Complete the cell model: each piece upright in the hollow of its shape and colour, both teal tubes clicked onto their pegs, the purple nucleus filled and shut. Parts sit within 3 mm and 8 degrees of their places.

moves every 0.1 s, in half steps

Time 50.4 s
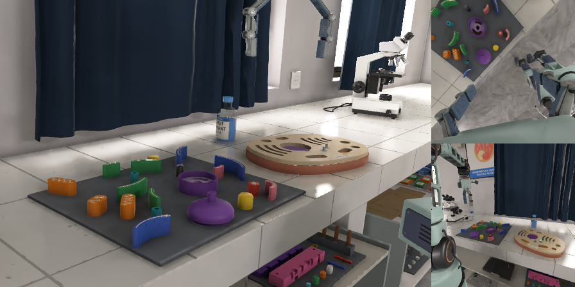C514 R535512467500600500594500535138e620447447

hold
B502500504
B507500515
B513501530
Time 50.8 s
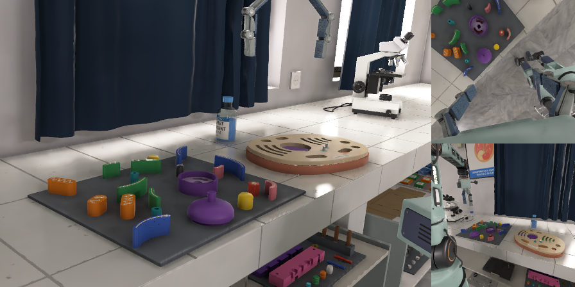C514 R534512466500600500593500537138e619447448

B520501544
B525502555
B529502564
B531503570
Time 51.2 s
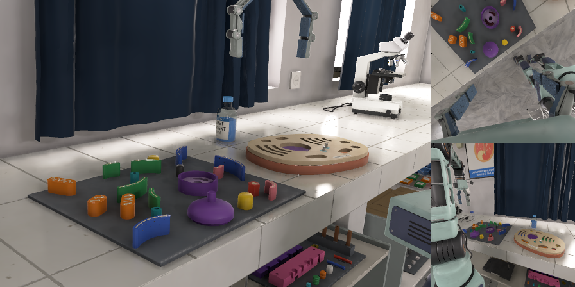C514 R525512458500600500585500553138e613447454

B532503573
B531503570
B530502566
B526502559
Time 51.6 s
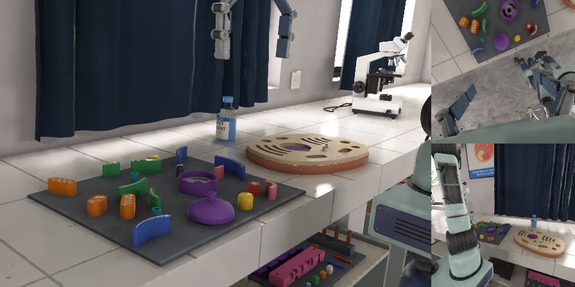C514 R517512446500600500572500570138e604447460

B521501549
B516501536
B510501521
hold
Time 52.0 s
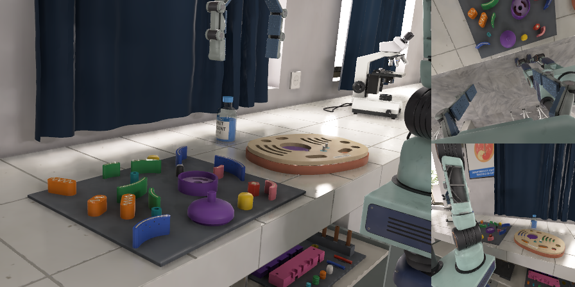C514 R514512440500600500565500576138e598447463

hold
hold
hold
hold
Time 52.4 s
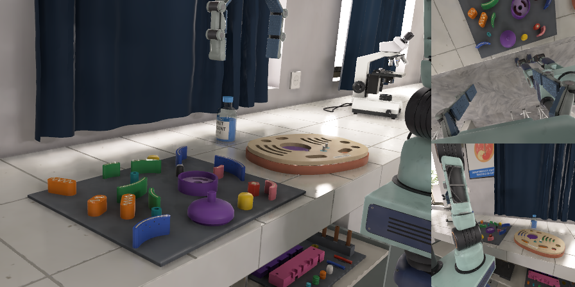C514 R514512440500600500565500576138e598447463

hold
R497512514500496500472
R491526531500494500500
R485538549500492500500
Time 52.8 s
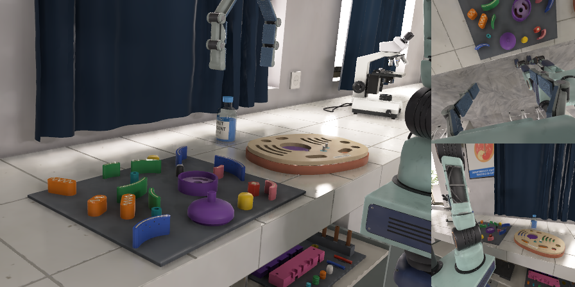C514 R513516444500600500563500578122e598447463

R482548560500488500500
R478560574500484500500
R475570584500482500500
R475572586500482500500
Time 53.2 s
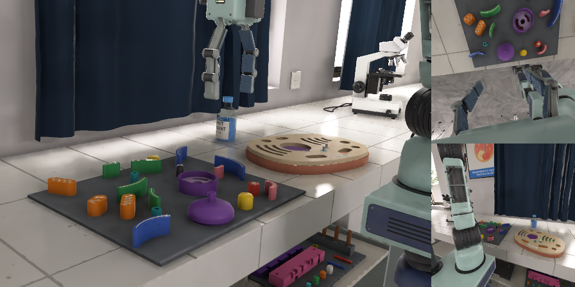C514 R508530461501600499553500585110e595448465

R475572588502482502500
R475572586502482502500
R477574586502484500500
R477574584500484500500
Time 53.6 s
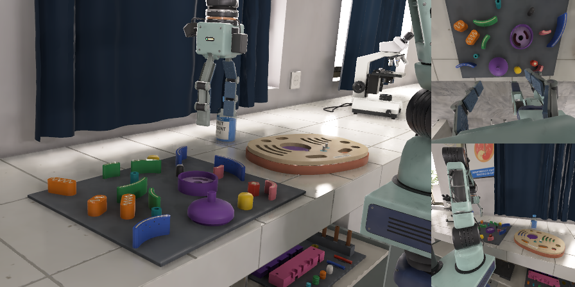C514 R503546479501600499541500591110e586450467

R477576584500482502500
R475576582502482502500
R477578582502484502500
R478580578502484502500
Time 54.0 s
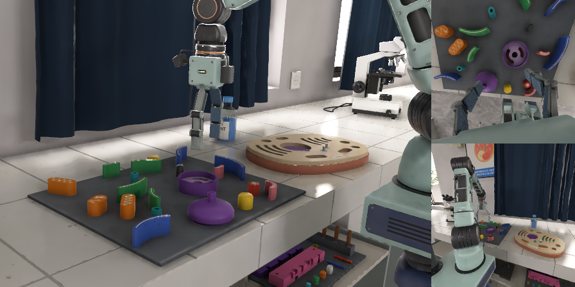C514 R497565500500600499527501596110e571457473

R478578574502484500500
R482570560502488500500e447532523
R485560545500492502500e460528518
R491548529500494502500
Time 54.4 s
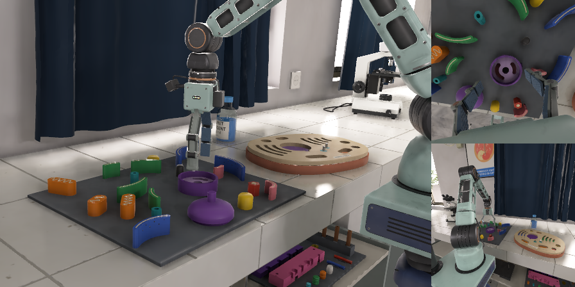C514 R494578510501600499521501598110e562462477

R496536518502496502500
R497524508
R500516502
R500508500
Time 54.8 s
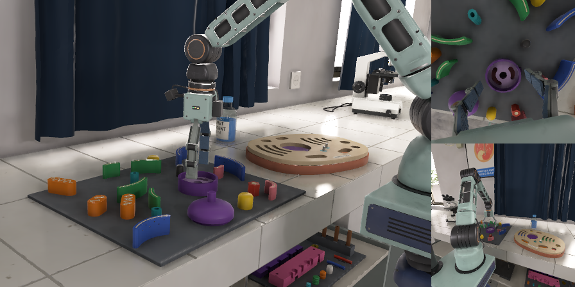C514 R494583511500600500519500598110e559465479

hold
R500500498
hold
hold
hold
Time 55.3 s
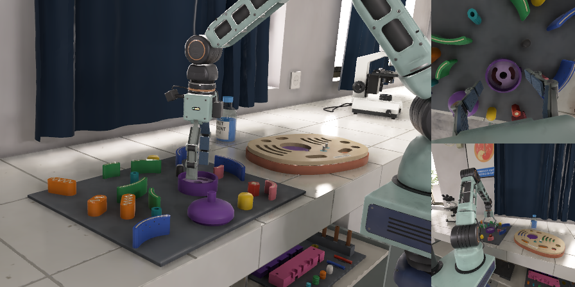C514 R494583511500600500519500598110e559465479

R502510500
R502520500500502500500
R502526500
R500524498
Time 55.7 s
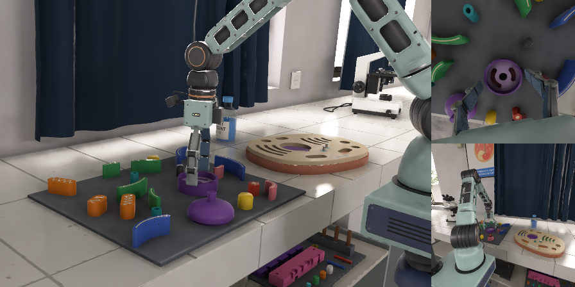C514 R494587511500600500520500598110e558466479

R500518500
R500510500500500500481
hold
hold
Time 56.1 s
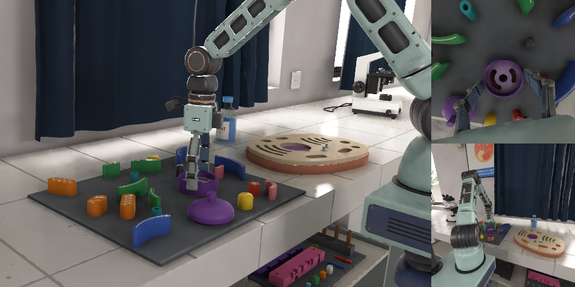C514 R494589511500600500520500598098e556467479

hold
hold
hold
R500498500
R500488500500500500490
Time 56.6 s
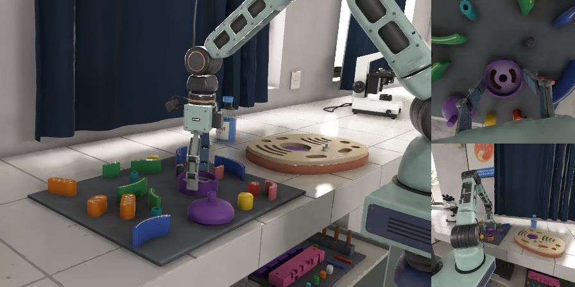C514 R494589511500600500520500598097e557467479

R502474502500502500500
R509458511500508500500
R520448524500518500500
R539446546500534500500
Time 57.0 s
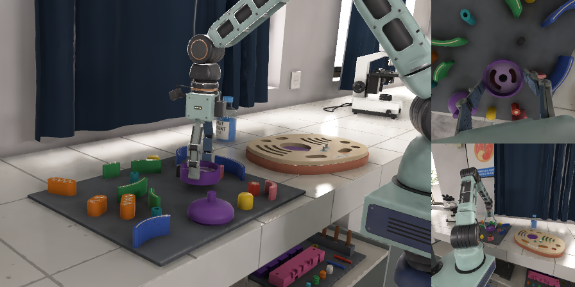C514 R496581513500600500527500596097e561463479

R555452566500550500500
R566464577498560500500
R570474584498566500500
R573484588500568498500
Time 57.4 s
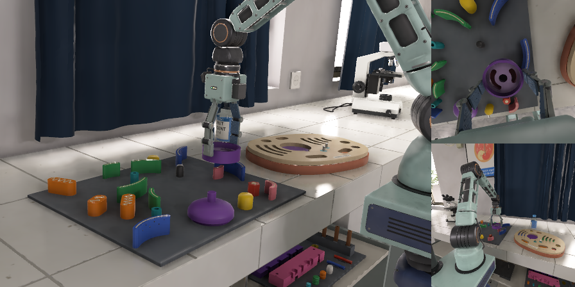C514 R510573530499600499565501576097e568459482

R575490586500568498500
R575494588502568498500e504500517
R575496588502568500500e498504520
R573500586500568500500e497508526
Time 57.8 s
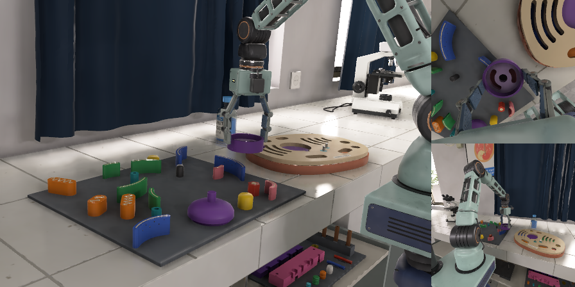C514 R528571551499600499596501526097e570459488

R575500588500568498500
R573500588502568498500
R573500586502568500500
R575500586500568500500
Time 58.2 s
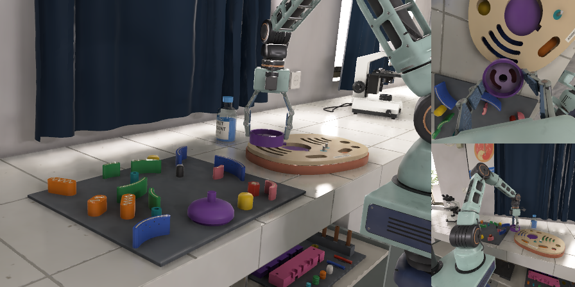C514 R542572568499600499598501481097e569462495

R575502588500568500500
R571508586502566498500
R572510584502564498500
R561514571502556500500
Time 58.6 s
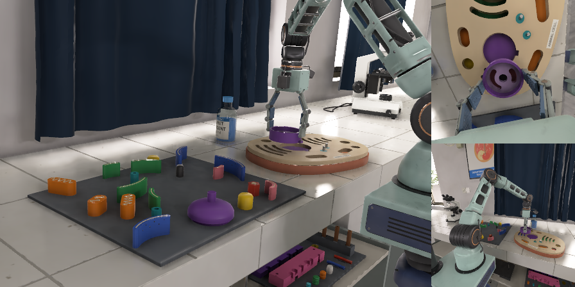C514 R558573587500600499576500435097e567469507

R550516558502546500500
R534518540502530500500
R522520524502518500500
R509518511502510500500
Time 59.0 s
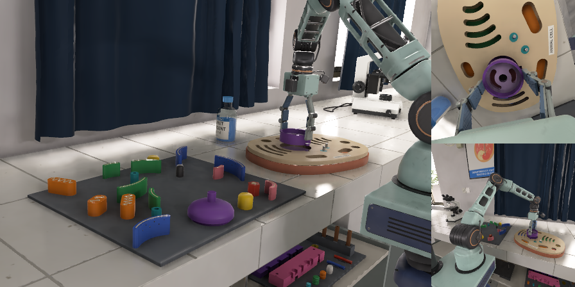C514 R567577596499600500557500418097e567475515

R502512504
R500506500500500498500
hold
hold
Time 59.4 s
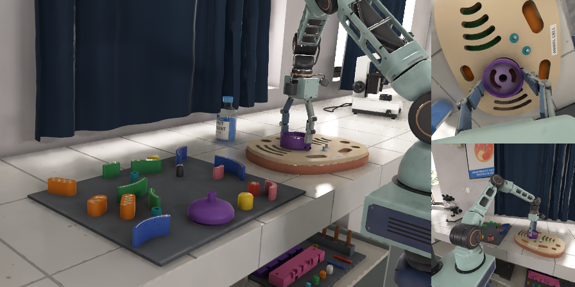C514 R567579597500600500555500417097e566476516

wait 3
R500502498
R502506496
R502508498e494506501
R500508500
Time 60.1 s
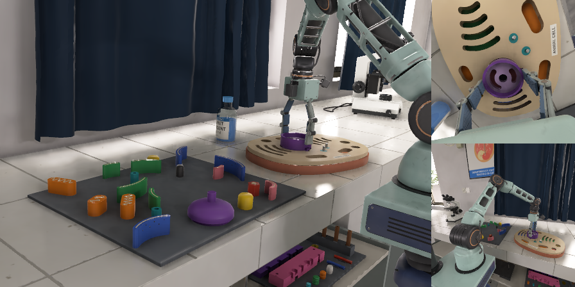C514 R567580597500600500555500417097e566476516

R498508500
R500508498
R500508498
R500508500
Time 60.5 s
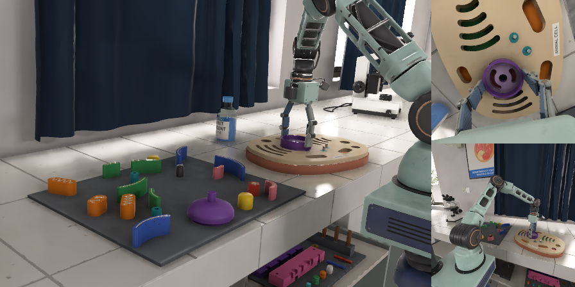C514 R567583596500600500555500417097e565477516

R500508500
R500506500
R500504500
hold
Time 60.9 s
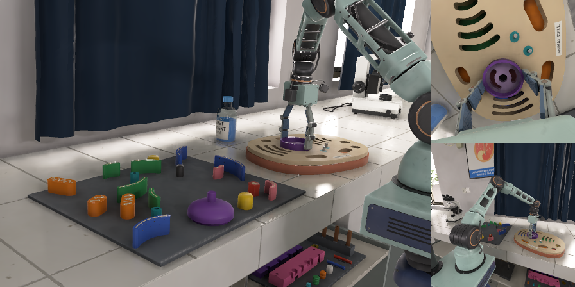C514 R567584596500600500555500417097e565477517

hold
R502500500500502500510
R502500500500502500509
R500500500
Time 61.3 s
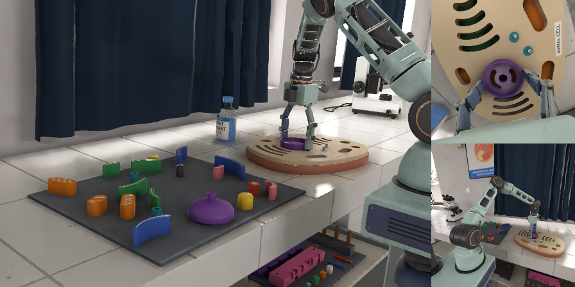C514 R567584597500600500555500416106e565478517

hold
R500494500
R500482500
R493472487500496500500
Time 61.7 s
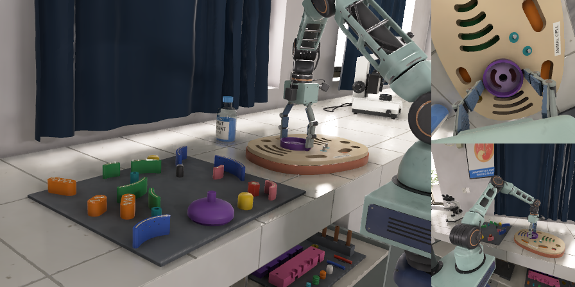C514 R567582597500600500555500416106e565477516

R481466468500488500500
R466468444500480500500
R454476421500474500500
R444484404500468500494
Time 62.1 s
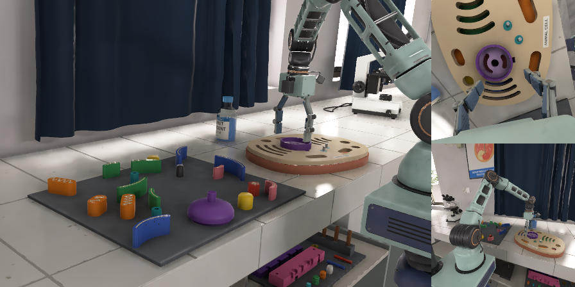C514 R560576585499600500566500425106e566469506

R438488397498464500500
R435492393498462500500
R437496395498464500500e511470431
R439498393498464500500
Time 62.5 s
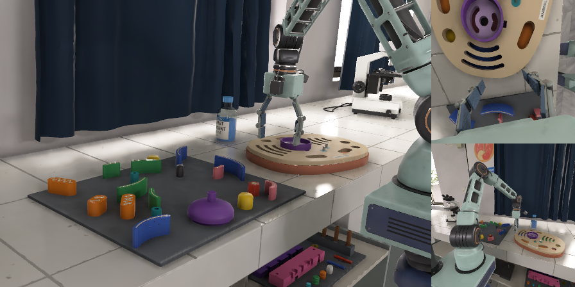C514 R547574562499600500584501446100e569460489

R437500393498464500500
R437500391498462500500
R437500393498462500500
R437500393498464500500
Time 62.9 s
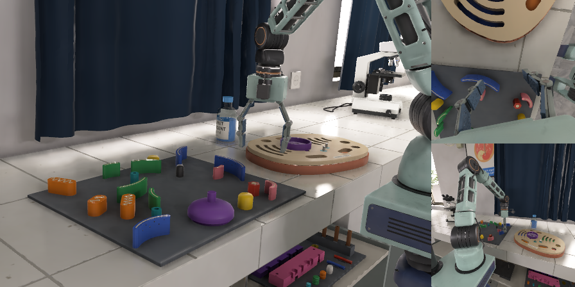C514 R533574538500600500596500472100e573456478

R435500393500464500500
R437500391500464500500
R437500393498464500500
R437500393498464500500
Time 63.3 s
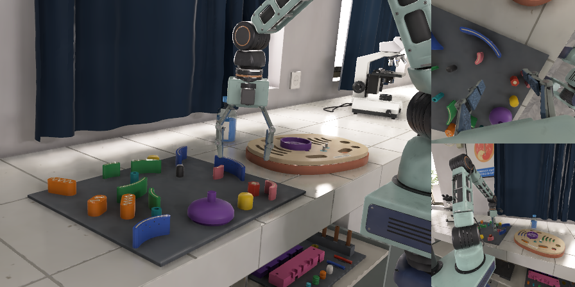C514 R519574515500600500600500499100e575454470

R437500393498464500500
R439502391498464500500e483508466
R437502393498464502500e480512464
R437500393498462502500
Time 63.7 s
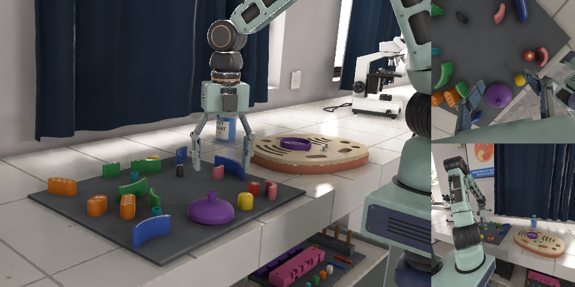C514 R506574491501600500596499526100e572456462

R437500393498462500500
R437502391498464500500
R437504391498464502500
R439506393500464502500
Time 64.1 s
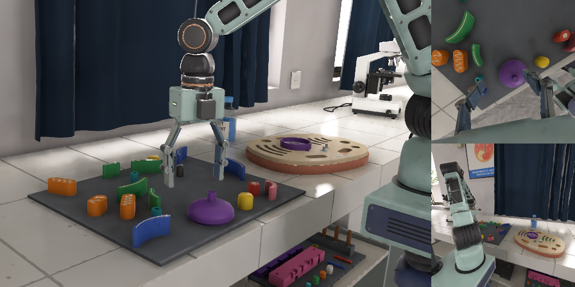C514 R492575468501600500585499552100e565461455

R441508395500464502500
R446512404498466502500
R454516421498472502500
R464520440498480500500
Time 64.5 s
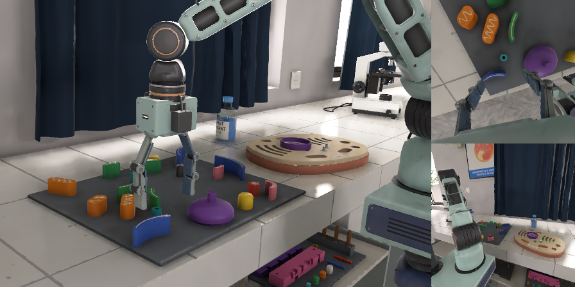C514 R480577447501600500569499572100e557468449

R474522459498486500500
R486522476498492502500
R495516491
R500510500
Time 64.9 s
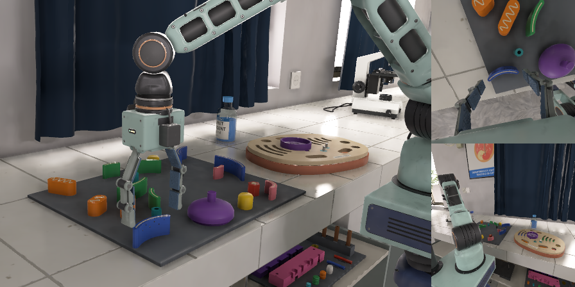C514 R476581441501600499564500577100e553472446

hold
R500502500500500500500
hold
hold
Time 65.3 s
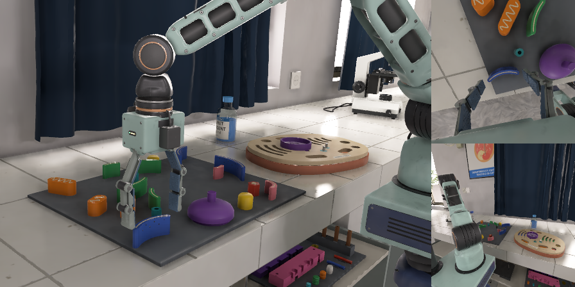C514 R476582441501600499564500577100e553472446

hold
R500508502
R500518502500498500500
R500526500
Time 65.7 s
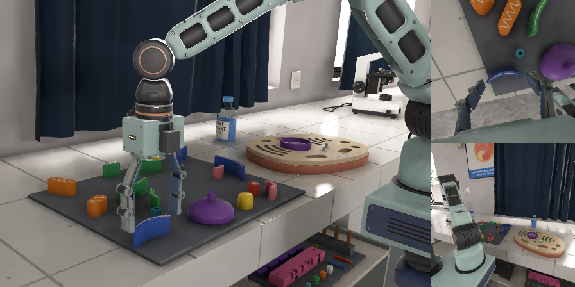C514 R476585441501600499564500577100e553473446

R500526500
R500516500
R500508500500500500481
hold
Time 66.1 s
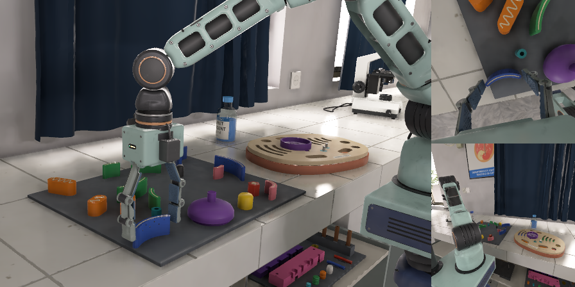C514 R476588441501600499564500577094e551474446

hold
hold
hold
hold
R498498500500500500490
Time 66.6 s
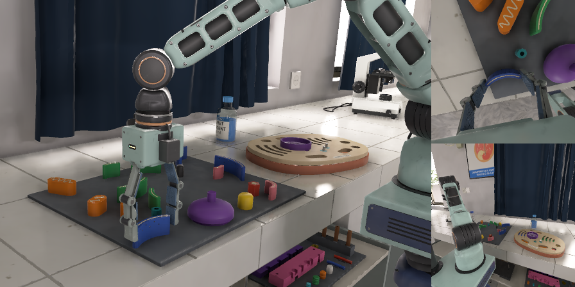C514 R476588441501600499564500577087e551474446

R500488500
R502474504500498500500
R508456517500496500500
R517446534500492500500e531468513
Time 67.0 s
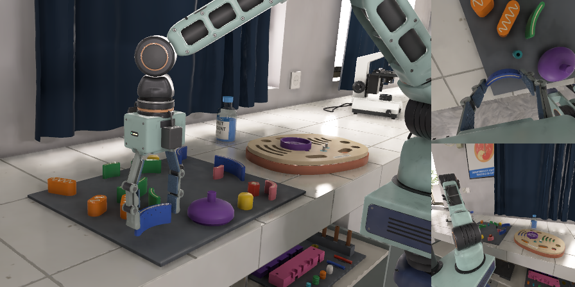C514 R477581443501600499562500579087e553472447

R532446562500486500500
R545452585500480500500
R554464602500476500500
R557476609500474498500
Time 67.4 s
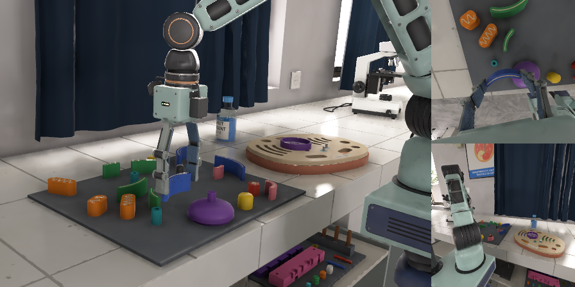C514 R487572462500600499548501587087e563462456

R559486611502472498500
R560492615502472498500
R561496613500474498500
R561498613500472498500
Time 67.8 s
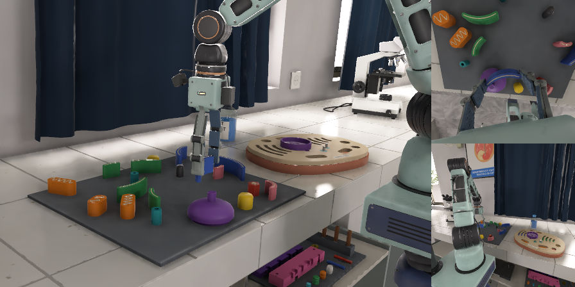C514 R501570487500600499529501596087e572456467

R561500613502472500500
R561500613502472500500
R561500613502472500500
R559500613502472498500e511498529
